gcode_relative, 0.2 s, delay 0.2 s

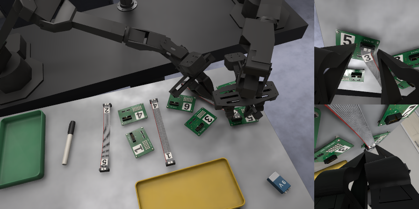R 407 130 48, 69 48 -54, -41 88 25, 0. L 465 177 30, -4 1 -100, -13 -99 0, 40. Camera 762 -80 630, -55 8 -83, 27 96 -9

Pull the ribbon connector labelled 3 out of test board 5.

T1 G91 G1 X0.0 Y0.2 Z0.3
T2 G91 G1 X-0.5 Y-0.2 Z-2.9 A0.1 B0.4 C0.0 S30.2
